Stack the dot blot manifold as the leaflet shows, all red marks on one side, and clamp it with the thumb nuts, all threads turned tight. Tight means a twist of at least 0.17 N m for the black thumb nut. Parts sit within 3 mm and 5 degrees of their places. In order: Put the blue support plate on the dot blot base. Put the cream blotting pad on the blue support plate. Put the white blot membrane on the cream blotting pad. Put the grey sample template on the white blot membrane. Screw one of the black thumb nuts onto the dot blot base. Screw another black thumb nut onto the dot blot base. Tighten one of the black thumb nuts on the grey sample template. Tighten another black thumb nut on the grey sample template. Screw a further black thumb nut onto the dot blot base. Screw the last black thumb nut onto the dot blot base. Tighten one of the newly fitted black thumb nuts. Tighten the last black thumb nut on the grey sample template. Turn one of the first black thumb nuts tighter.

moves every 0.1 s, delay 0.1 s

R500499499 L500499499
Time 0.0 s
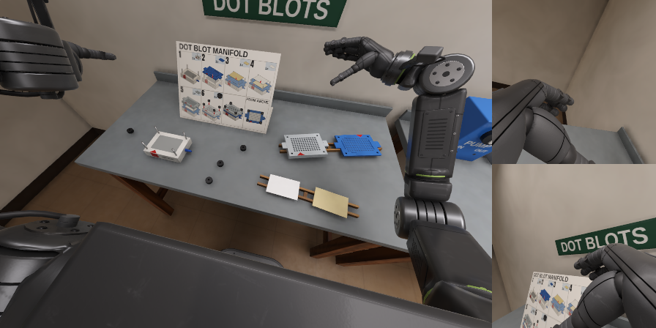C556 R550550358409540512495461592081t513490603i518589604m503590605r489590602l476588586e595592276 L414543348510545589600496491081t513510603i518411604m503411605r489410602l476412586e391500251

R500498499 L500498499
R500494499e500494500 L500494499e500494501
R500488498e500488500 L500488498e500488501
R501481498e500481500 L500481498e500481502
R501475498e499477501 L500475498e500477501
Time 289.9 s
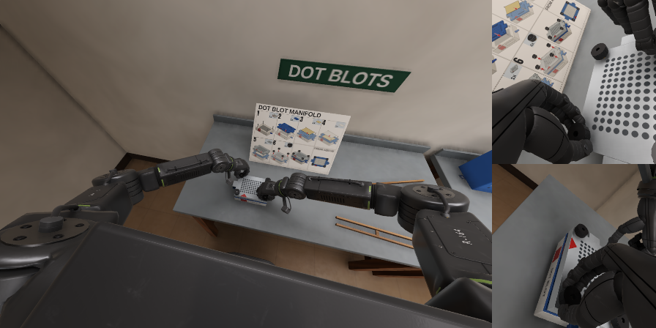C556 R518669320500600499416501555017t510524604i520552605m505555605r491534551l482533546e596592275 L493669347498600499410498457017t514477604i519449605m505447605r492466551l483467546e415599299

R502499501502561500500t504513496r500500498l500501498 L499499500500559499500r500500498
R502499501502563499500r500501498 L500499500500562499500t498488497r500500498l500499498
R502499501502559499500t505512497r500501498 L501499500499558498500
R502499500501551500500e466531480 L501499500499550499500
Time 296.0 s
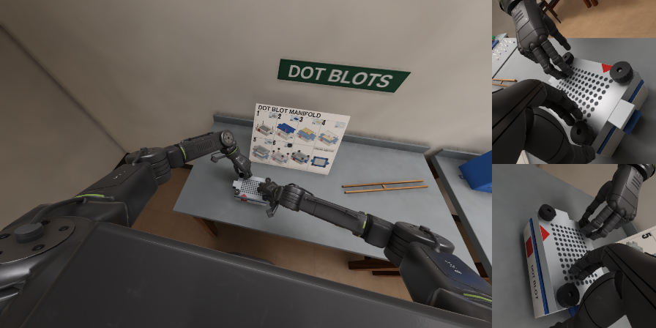C556 R519669321500600500446501584067t512500605i520579605m505579605r492535555l482533549e594604263 L493669348500600500416500554033t513484605i520438605m506438606r492466555l482467549e433595311

R499507498
R500509498
R500510498 Ll500501501
R501511498
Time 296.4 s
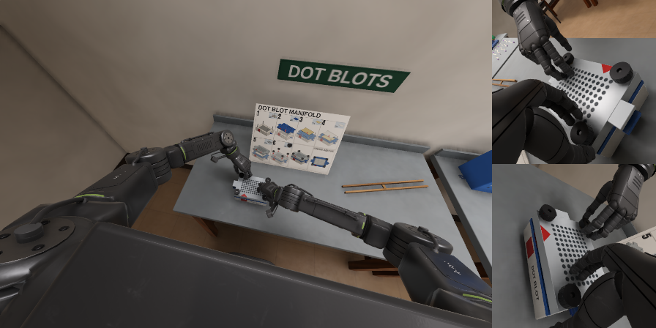C556 R519670321500600501446499584066t512500605i520579605m504578604r492534556l482533550e593605263 L493669349500600500416500554033t513484605i520438605m506438606r492466556l482467549e433595311

R501512498m501501501
hold
Rm502501502
R500511498497500498500
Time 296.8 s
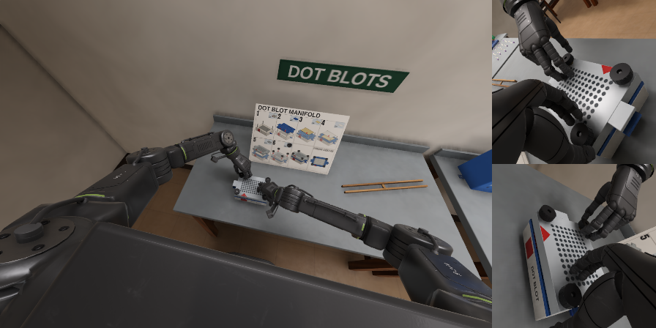C556 R519670322498600503446497584066t512500605i520579605m505578604r492534556l482533550e593605263 L493669349500600500416500554033t513484605i520438605m506438606r492466556l482467550e434595312

hold
R500511498
R500512498 L499500500500497500500t500498500i500502500m500502500
R500513498m502502503 L498500500500491500500
R500514498i499501500 L498500501500480500500
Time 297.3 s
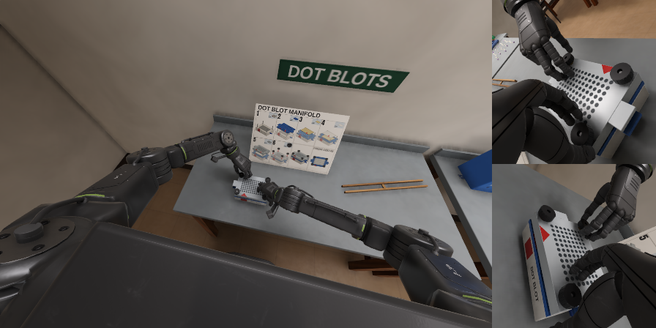C556 R519670322498600504446496584066t512500605i520578605m505578604r492534556l482533550e593605263 L493669349500600500415500553032t513483605i520439605m506439606r492466556l482467550e432595312

Rm502503503 L499500501500467500500
L499500501500456500500t500493500i500506500m500507500e463499487
L499500501500451499500
Rm502504503 L499500500500458499500t500494499i500506499m500507499
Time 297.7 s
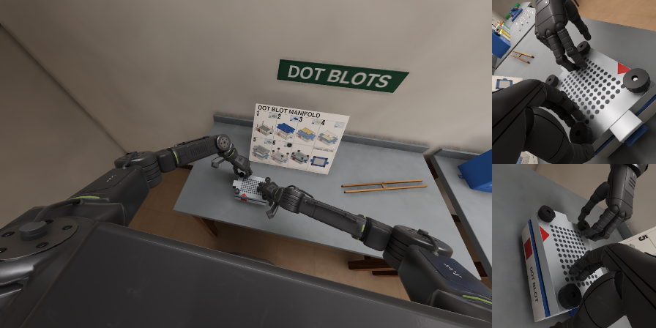C556 R519671322498600504446495584065t512500605i520578605m505577604r492534556l482533550e593606263 L493669350498600500401498516024t513480605i520443606m506443606r492466556l482467550e422595308

L500500500500474498500t500500499i500506500m500507499
Ri499502500m503505503 Lt501496499i500501500m500502499
Lt502485496i499505498m499507497r500500499l500500499
Ri498503500m503506503 Lt503473491i498509496m499511494r500500497l501500498
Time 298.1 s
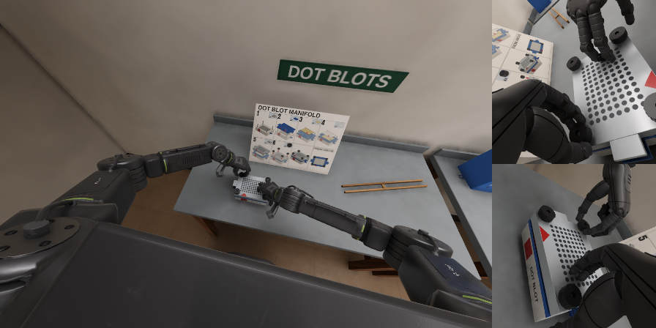C556 R519671322498600504446495584065t512500605i520578605m505577604r492534556l482533550e593606263 L493669349500600500401500486019t512479605i520447606m506446606r492466556l482467550e418595306

Lt504468487i498513495m499515493
Rm503506504 L500500501500504500500t503476492i498508497m499511495l501500498
Rm503507504 L500500501500512500500t503475491i498509497m499512495r500500498l501500498
Ri501499500 L500500501500522500500t502478492i498508497m499511495r500500498
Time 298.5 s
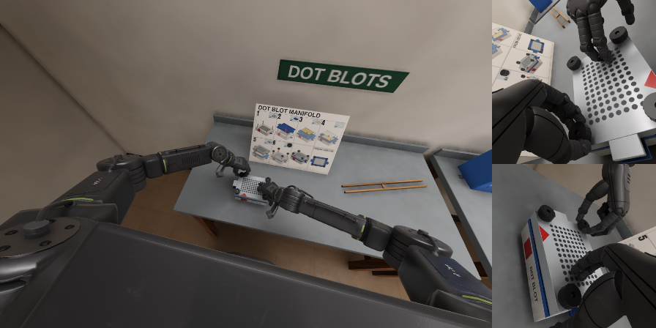C556 R519671322498600505446495584067t512500605i518581605m505577604r492534556l482533550e593606263 L493669349500600500401500488016t512476605i520448605m505447605r492466553l483467548e418595306

Ri501498500m503508504 L500500501499530500500t502477491r500500498l500500498
L500500501499535500500t501474490i498511496m499512494r500500498l500500498
Ri501499500 L501500500499537500500t500472488i498513495m499514493r500500498
Rm502509503 L501499500500535500500t499471487i498514495r500500498l500499498
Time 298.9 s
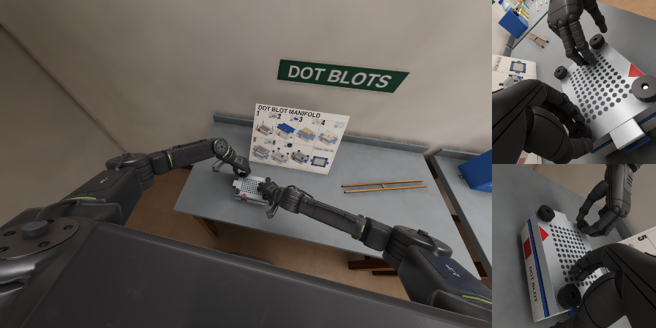C556 R519670322498600505446495584065t512500605i519579605m506577605r492534556l482533550e593606263 L493669349499600500402499522016t515476605i519447605m504448605r492467551l482467545e426596309

L501499500500530500500r500499498
Rm502510503 L501499500500521500500t497471487m501512494
L501499500500512500500
hold
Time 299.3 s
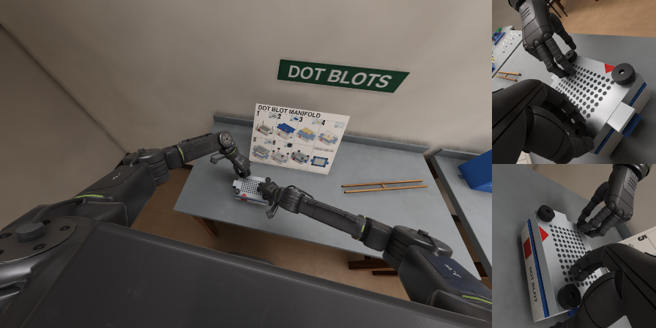C556 R519670322498600505446495584065t512500605i520579605m506577605r492534556l482533550e593606263 L493669349500600500415500552015t516476604i519447605m505448605r492466548l482466544e433595312

Rm502511503 Lt495471487r500499499l500499499
hold
hold
Rm502512503 L500499500499499500500t496484495i499507498m500506498
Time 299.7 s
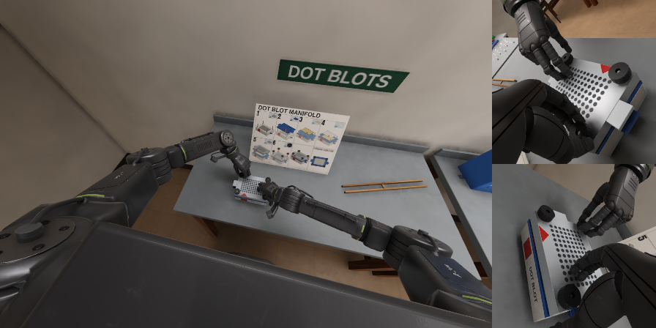C556 R519670322498600505446495584065t512500605i520579605m505577605r492534556l482533550e593606263 L493669349500600500416500554016t516476605i519448605m505448605r492465548l482465543e434595312

L500499500500498500500t501500500i500499500m500501500r500501501l500501501
Rm502512502 Lt500501500m500499500
L500499500500499500500t500501500i500498500m500498500
Rm502512502 Lt499501500i500498500m500497500
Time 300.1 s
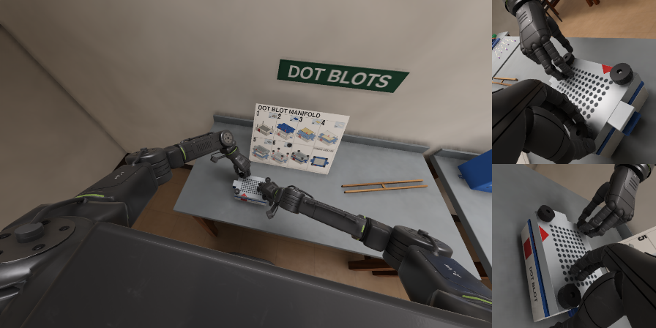C556 R519670322498600505446495584066t512500605i520579605m505577605r492534556l482533550e593606263 L493669349500600500415500553020t517479605i519446605m505447605r492466548l482466544e433595312

R500514498 Lt500501499i500497500
Lt498504499i500495500m500494500r500500502l500500501
Lt497503499l500500503
Lt496502500r500499504
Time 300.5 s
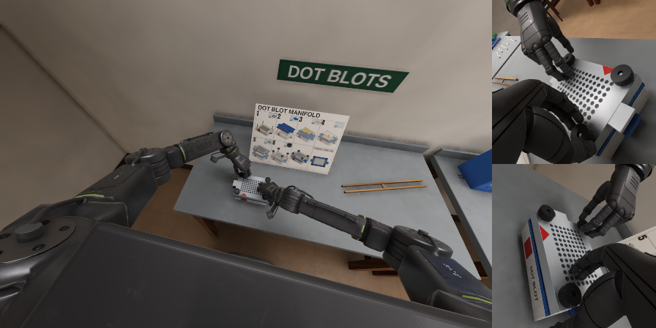C556 R519671322498600505446495584066t512500605i520579605m505578605r492534556l482533550e593606263 L493669349500600500415500553027t516482604i519442605m505443605r492466549l482466544e433595312

Lt498499500r500500503l501502503
Ll501501503
L499501502r500500502l500500503
L498502503
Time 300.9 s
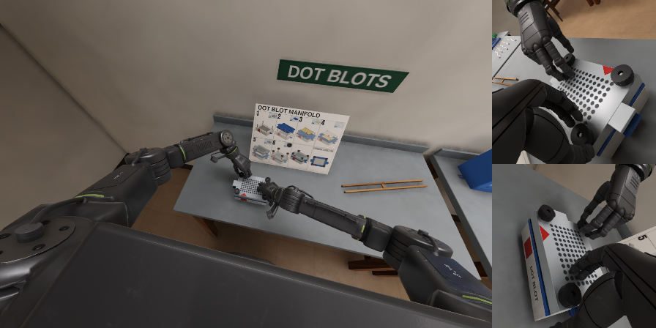C556 R519671322498600505446495584066t512500605i520579605m505578605r492534556l482533550e593606263 L493669349500600500415500553029t513482604i519441605m505440605r492466553l482468548e433595312

Rm501511503 Lr499500502l500500501
Ri500499500
L499501502t499500500i501499500
Lr500500501
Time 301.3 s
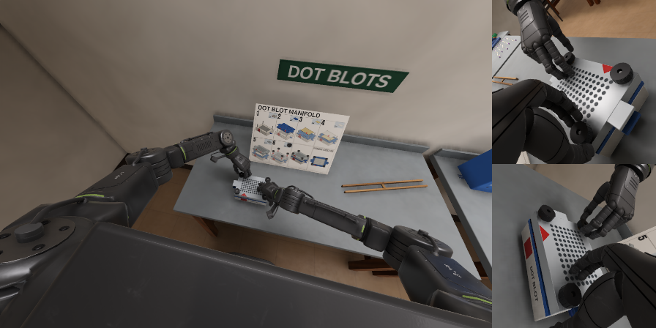C556 R519671322498600505446495584066t512500605i520578605m505578605r492534556l482533550e593606263 L493669350500600500415500552029t513482604i520440605m505440605r491466555l482468550e433595312

hold
L499501501500499500500
L499502501500494500500
L499502501500486500500e486500497
L499502501500474500500
L499501501500462500500t500498500i500502500m500503500
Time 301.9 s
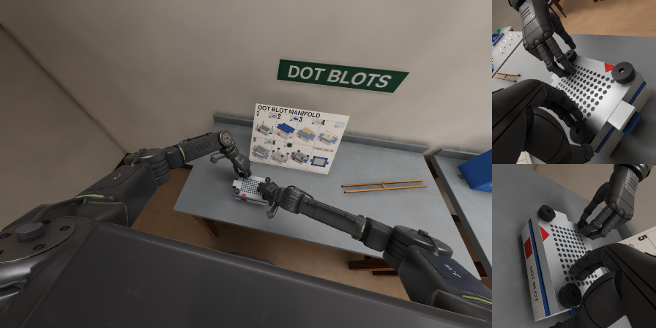C556 R519670322498600505446495584066t512500605i520578605m505578605r492534556l482533550e593606263 L493669350499600500410499544029t512482604i520440605m505440605r491466556l482468550e430595311

L499501500500454499500t500496500i500504500m500505500
Rm502512502 L499500500500454499500t500496500m500505500e467497488
L500500500500468498500t500496500i500504500m500505500
L500500501500483498500t500496500i500504500m500505500
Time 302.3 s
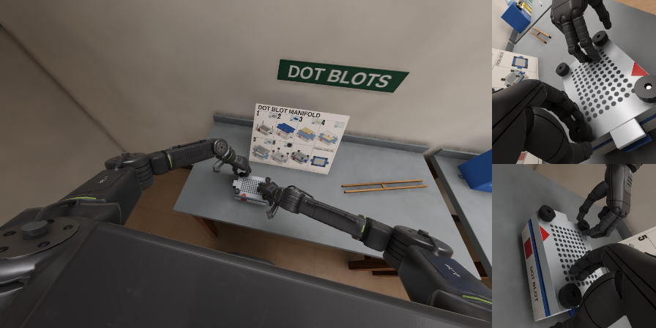C556 R519670322498600505446495584066t512500605i520578605m505578605r492534556l482533550e593606263 L493669350499600500400499495022t513478604i520443605m505445605r491466556l482468550e419595307

Ri500501500 Lt500499500i500504500m500500499
L500501501t500501500i500504500m500499499
Lt501493498i499502499m500504498
L500501501500502500500t502482495i498506498m499510497r500500498l500499498
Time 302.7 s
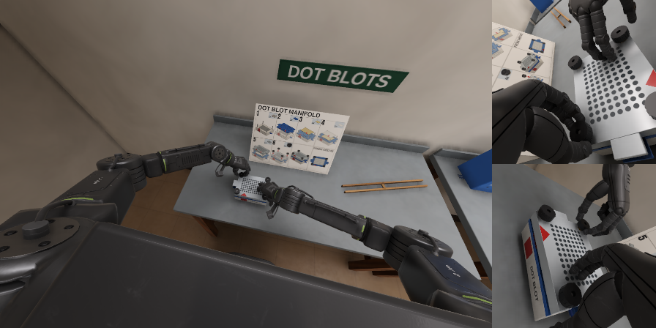C556 R519670322498600504446495584066t512500605i520579605m505578605r492534556l482533550e593606263 L493669350500600500401500486020t512479605i521446605m505446605r491466556l482468550e418595307

Rm502511503 L499501501500508500500t502481494l501500498
L500501501500516500500t503481494i499508498m500509497r500500497
Ri500499500 L500501501500526500500t503480493i499509497m500509496l501500498
L500501501499533501500t502480493i499510497m500510496r500500498
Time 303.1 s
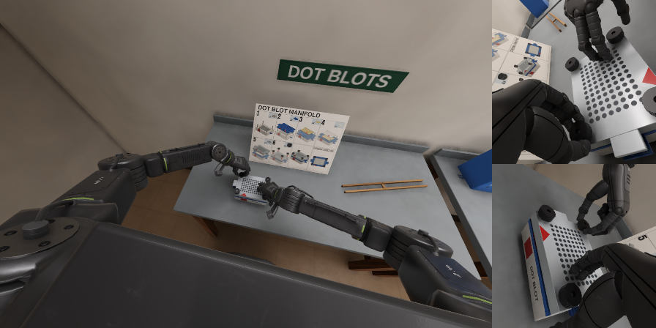C556 R519670322498600505446495584066t512500605i520579605m505578605r492534556l482533550e593606263 L493669350500600500400500497016t513476604i520446605m505448605r492466553l483467548e420595307

L500501500499537501500t501477491i498511496r500500498l500500498
L499501500499537500500t499474490i498513495m500511495r500500498l500500498
L499501500500532500500t498473489i498515495r500500498
L499501499500526500500t496473489r500500498l500499498
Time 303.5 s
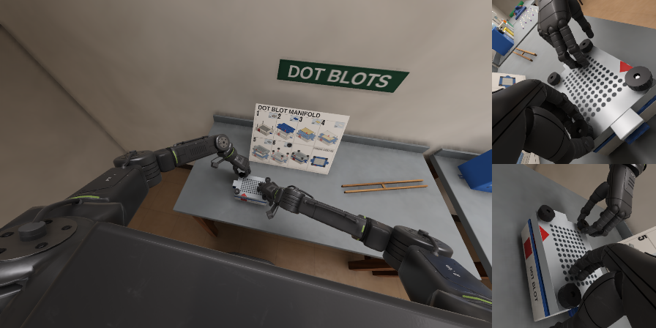C556 R519670322498600505446495584066t512500605i520578605m506578605r492534556l482533550e593606263 L493669350500600500407500538015t517475604i519445605m505450604r492466551l482467545e430595311

L499501499500516500500r500500498
Lt494473488r500499498
hold
hold
